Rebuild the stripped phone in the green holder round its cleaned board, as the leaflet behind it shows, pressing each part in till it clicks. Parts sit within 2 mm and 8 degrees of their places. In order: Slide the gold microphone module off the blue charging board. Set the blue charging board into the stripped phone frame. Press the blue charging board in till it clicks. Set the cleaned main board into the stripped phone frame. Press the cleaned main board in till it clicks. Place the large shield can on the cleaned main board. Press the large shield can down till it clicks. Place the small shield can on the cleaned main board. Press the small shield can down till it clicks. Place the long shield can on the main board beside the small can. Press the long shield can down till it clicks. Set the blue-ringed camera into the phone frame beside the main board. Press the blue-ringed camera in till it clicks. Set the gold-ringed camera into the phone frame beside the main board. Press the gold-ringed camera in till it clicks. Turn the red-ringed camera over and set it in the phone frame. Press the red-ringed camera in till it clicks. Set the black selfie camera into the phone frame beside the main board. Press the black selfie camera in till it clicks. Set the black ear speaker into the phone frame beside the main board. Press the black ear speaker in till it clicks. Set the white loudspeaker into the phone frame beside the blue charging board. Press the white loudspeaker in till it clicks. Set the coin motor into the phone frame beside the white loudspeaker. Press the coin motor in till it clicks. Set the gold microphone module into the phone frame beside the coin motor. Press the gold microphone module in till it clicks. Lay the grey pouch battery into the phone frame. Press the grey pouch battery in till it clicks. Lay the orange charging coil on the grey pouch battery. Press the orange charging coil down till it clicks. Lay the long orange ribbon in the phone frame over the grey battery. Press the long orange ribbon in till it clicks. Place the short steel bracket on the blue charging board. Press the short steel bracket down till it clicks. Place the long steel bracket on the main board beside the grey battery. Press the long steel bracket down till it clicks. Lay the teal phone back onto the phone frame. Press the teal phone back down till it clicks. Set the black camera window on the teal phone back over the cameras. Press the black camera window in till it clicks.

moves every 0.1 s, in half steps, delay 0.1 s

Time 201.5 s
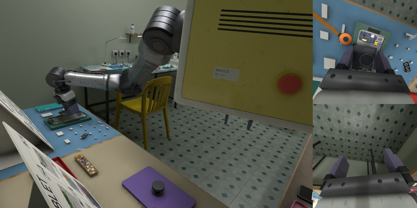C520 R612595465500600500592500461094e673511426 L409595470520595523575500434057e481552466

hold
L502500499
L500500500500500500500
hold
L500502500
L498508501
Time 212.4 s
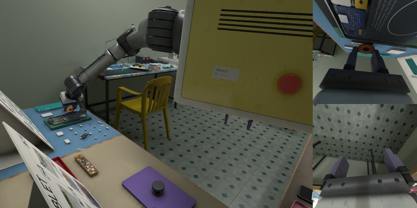C520 R612595466500600500592500461094e673511426 L398596485465583544421499438037e475507484

L521486474491564494500
L521492474489564495500
L521494474488562496500
L520498472486562497500
L521500474487562499500
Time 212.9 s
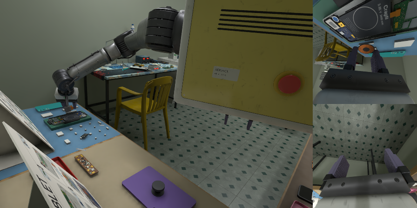C520 R612595465500600500592500461094e673511426 L403593478495588547400500490037e472512481

L521502474488562501500
L521504474489562502500
L521506474488562503500
L519508475488560503500
L517508479491552504500
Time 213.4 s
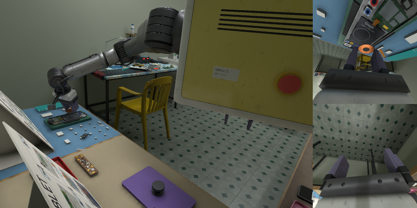C520 R612595465500600500592500461094e673511426 L409594471516593533411500546037e473521480

L512506482493540504500
L509504489495528503500
L507504493498516501500
L503502498500508500500
hold
